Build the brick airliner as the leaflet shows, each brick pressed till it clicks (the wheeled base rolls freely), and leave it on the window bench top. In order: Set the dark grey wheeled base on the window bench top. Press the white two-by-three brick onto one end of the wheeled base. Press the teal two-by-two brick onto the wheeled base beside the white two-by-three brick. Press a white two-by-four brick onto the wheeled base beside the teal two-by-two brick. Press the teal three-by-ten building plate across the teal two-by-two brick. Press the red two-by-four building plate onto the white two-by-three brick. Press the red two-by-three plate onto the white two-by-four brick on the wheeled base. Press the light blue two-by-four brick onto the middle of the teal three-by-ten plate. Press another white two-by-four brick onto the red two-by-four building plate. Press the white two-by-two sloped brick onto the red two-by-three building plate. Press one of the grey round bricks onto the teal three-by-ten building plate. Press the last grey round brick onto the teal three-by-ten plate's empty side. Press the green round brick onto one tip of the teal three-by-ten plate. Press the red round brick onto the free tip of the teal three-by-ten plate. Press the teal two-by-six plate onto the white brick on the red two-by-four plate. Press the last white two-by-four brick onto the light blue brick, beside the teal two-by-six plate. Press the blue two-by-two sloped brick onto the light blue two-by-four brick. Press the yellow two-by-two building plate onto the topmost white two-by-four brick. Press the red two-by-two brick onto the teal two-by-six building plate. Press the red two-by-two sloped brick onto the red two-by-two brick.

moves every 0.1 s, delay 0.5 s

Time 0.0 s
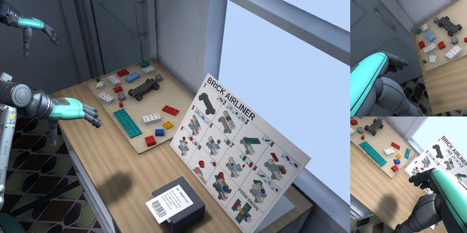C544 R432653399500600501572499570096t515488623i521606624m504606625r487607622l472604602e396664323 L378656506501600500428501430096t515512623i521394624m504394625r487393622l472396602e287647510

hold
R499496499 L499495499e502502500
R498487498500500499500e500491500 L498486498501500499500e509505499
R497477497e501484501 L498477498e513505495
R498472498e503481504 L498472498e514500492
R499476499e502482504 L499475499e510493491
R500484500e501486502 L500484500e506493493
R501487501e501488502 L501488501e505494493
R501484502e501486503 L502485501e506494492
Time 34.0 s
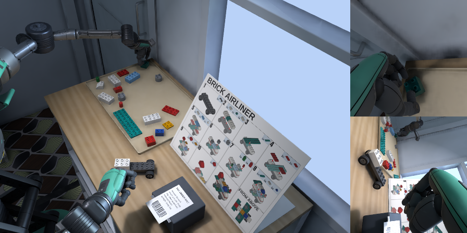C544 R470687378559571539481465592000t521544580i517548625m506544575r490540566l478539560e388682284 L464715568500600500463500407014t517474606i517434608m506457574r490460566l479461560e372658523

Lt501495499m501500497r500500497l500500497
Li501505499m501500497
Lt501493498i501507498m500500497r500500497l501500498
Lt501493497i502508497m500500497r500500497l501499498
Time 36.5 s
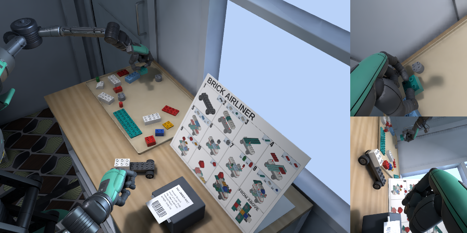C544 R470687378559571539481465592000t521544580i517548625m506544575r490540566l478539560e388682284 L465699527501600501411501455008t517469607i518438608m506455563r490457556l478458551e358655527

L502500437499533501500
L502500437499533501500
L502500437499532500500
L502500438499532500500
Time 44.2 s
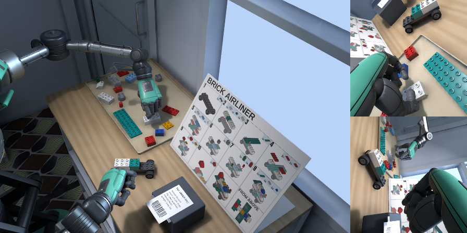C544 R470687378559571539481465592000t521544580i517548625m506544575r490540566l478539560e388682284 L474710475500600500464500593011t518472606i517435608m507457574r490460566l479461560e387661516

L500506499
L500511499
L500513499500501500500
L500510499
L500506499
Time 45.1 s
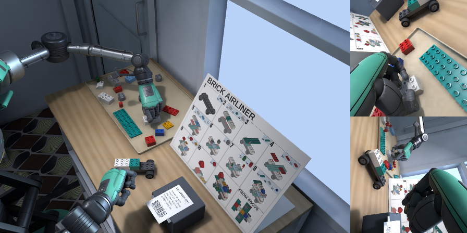C544 R470687378559571539481465592000t521544580i517548625m506544575r490540566l478539560e388682284 L474716475500600500465500594011t518472606i517435608m507457574r490460566l479461560e387663516

Li501504501
Lt500499499i500502499
Lt500495497i501505497m500500498r500499498l500499498
Lt500491495i501508495m500500497r500500497l501500497
hold
Lt501490496i502509496m500500497r500500497l501500497
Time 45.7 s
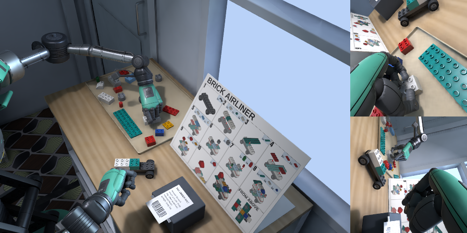C544 R470687378559571539481465592000t521544580i517548625m506544575r490540566l478539560e388682284 L474716475500600500465500594009t518470607i518436608m507457574r490460566l479461560e387663515

Lm500500497r500500497
Lm500500497l500500498
Lm500500497r500500497l500500498
L500500500
L499494500t500490496m500500497r500499497l500499498
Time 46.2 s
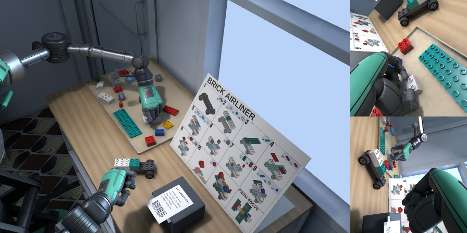C544 R470687378559571539481465592000t521544580i517548625m506544575r490540566l478539560e388682284 L474717475500600500465500594009t518470606i518436607m507457572r490460563l479461557e387663515

L499483499
L500472492501502500500i501509496m500500497l500499498
L501465479501504500500r499499499e509487496
L502468464500506500500t500492497i500508497m500499498r499499499e515488491
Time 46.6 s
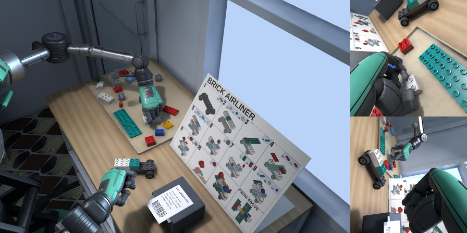C544 R470687378559571539481465592000t521544580i517548625m506544575r490540566l478539560e388682284 L474716475500600500465500594009t518470607i518436607m507456567r491460559l479461554e387663515

L502476451500508500500t500495498i500505498l500499499e520492486
L502485443500509500500t500496498i500504499r500499499e525495481
L502493440500509500500i501504498r500498499e526499478
L502497440500510500500e527500474
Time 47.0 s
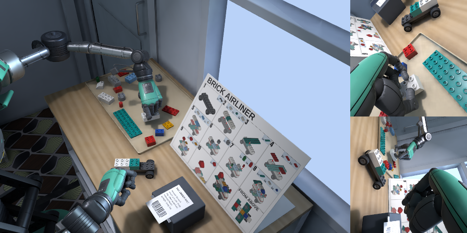C544 R470687378559571539481465592000t521544580i517548625m506544575r490540566l478539560e388682284 L474707471500600501467499595007t518469607i518437607m507456564r490459557l479459552e389660515

L502499439500510500500r500499500e528500470
L502500442499509500500e526500469
L502501447499508500500
L502502459499507500500
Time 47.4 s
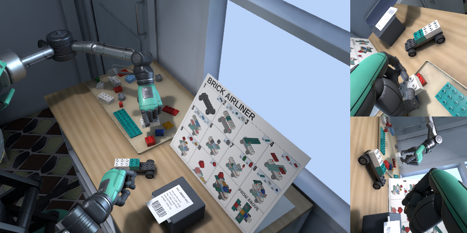C544 R470688378559571539481465592000t521544580i517548625m506544575r490540566l478539560e388682284 L475700448500600501479499598007t518469607i518437608m507456563r490458556l478458551e398658508

L501507472500505500500
L500508484500503499500i501505498
Li500504498
hold
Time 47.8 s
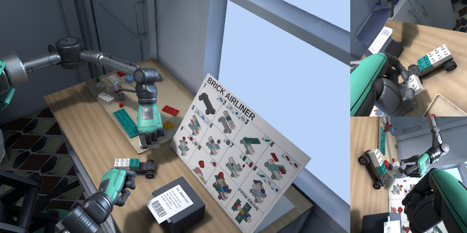C544 R470687378559571539481465592000t521544580i517548625m506544575r490540566l478539560e388682284 L476700424500600501493499600007t518469607i518437608m507456563r490457556l478458551e409658495

hold
hold
L500505499499502500500
L500510499499505500500
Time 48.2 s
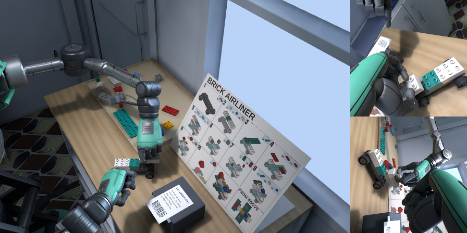C544 R470687378559571539481465592000t521544580i517548625m506544575r490540566l478539560e388682284 L477702416500600501498499600007t518469607i518438608m507456563r490457556l478458551e412659489

L499512499
L498511500
L498508500
L498504501
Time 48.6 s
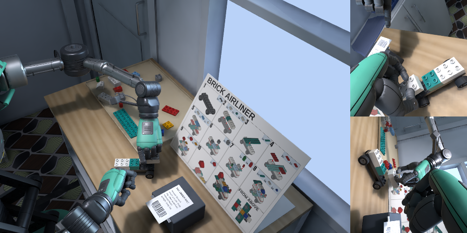C544 R470687378559571539481465592000t521544580i517548625m506544575r490540566l478539560e388682284 L477702416501600500498500600007t518469607i518438608m507456563r490457556l478458551e412659489

L498501500
L499501500
L500501500
L500501500
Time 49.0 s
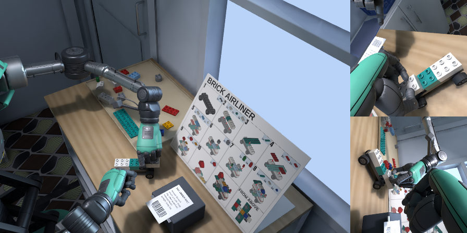C544 R470687378559571539481465592000t521544580i517548625m506544575r490540566l478539560e388682284 L476707415500600500502500600007t518469607i518438608m507456563r490457556l478458551e412662489

L500501499
L500501499
L500501500
L499501501
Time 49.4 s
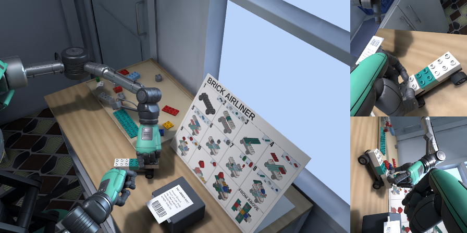C544 R470687378559571539481465592000t521544580i517548625m506544575r490540566l478539560e388682284 L476708416500600500502500600007t518469607i518438608m507456563r490457556l478458551e412663489

hold
L500501500i501504498
Lt501495498i501505498
Lt501494497i501506497
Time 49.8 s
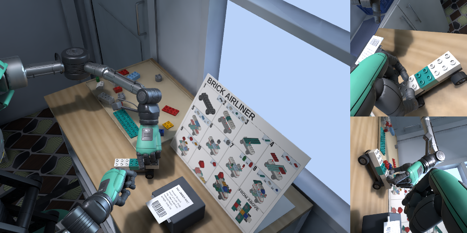C544 R470687378559571539481465592000t521544580i517548625m506544575r490540566l478539560e388682284 L476708415500600500502500600008t518469607i518438608m507456563r490457556l478458551e412663489

Lt501493497i501507497
Lt501492496i502508496
L500501500t501491496i502509496
L500504500r500500499
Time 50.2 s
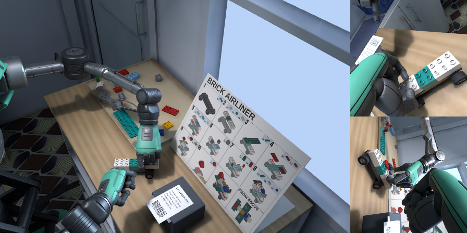C544 R470687378559571539481465592000t521544580i517548625m506544575r490540566l478539560e388682284 L476709415500600500502500600008t518469606i518437607m507456563r490457556l478458551e412663489

L500507500t500490496
L500509500m500499499e500500500
L500512500
L500514500
L500515500
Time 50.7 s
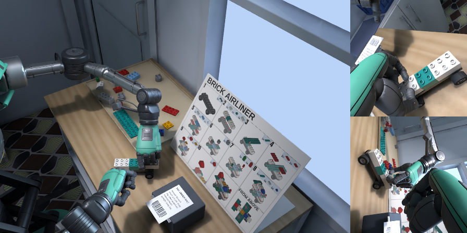C544 R470687378559571539481465592000t521544580i517548625m506544575r490540566l478539560e388682284 L476709415501600500502500600008t518469606i518437607m507456563r490457556l478458551e412663489

L499518500
L499520500
hold
L500519500
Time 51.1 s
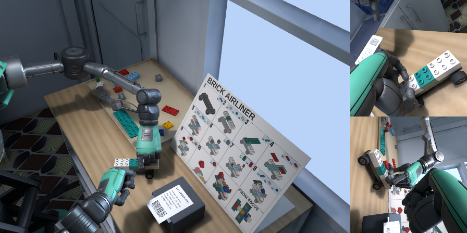C544 R470687378559571539481465592000t521544580i517548625m506544575r490540566l478539560e388682284 L476709415501600499502501600008t518469606i518437607m507455563r490457556l478458551e412663489

L500510500
L500501500
L501500500
L500500500
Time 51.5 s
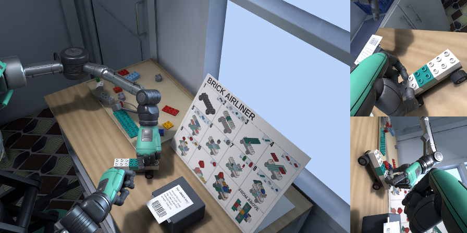C544 R470687378559571539481465592000t521544580i517548625m506544575r490540566l478539560e388682284 L476710416501600499502501600008t518469605i518437606m507455562r490457556l478458551e412663489

hold
hold
hold
hold
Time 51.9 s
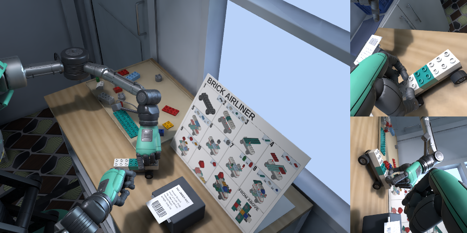C544 R470688378559571539481465592000t521544580i517548625m506544575r490540566l478539560e388682284 L476710415500600500502500600008t518469606i518437607m507455562r490457556l478458551e412663489

hold
L500501500
Lt500494497i501506497
L500500500t500498499i500502499
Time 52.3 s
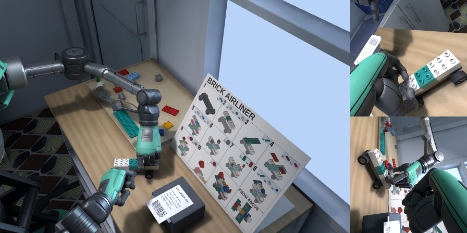C544 R470687378559571539481465592000t521544580i517548625m506544575r490540566l478539560e388682284 L476709415500600500502500600008t518469607i518437608m507455562r490457556l478458551e412663489

L500499500t500501500i500499500
Lt500502500i500498500
L500496500
L500489500t500502500i500498500m500501502r500501501l500501501
L500482500m500502506r500501502l501502503
